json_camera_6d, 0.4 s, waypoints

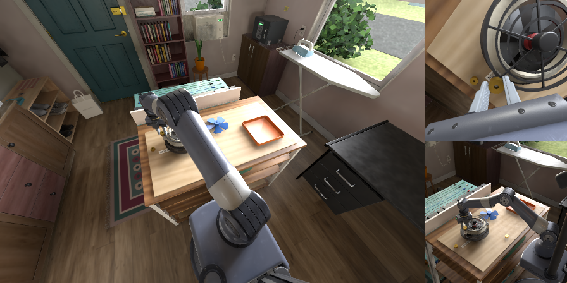R -299 -54 843, 0 62 79, 100 7 -6, 29. Base. Head -22 52. Camera 796, 0 -62 -79
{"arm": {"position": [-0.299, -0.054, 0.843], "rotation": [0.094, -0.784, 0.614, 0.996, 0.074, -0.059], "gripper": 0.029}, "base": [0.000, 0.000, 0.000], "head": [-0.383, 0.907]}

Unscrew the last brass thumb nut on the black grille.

{"arm": {"position": [-0.299, -0.052, 0.841], "rotation": [-0.710, -0.549, 0.440, 0.704, -0.559, 0.439], "gripper": 0.021}, "base": [0.000, 0.000, 0.000], "head": [-0.380, 0.904]}
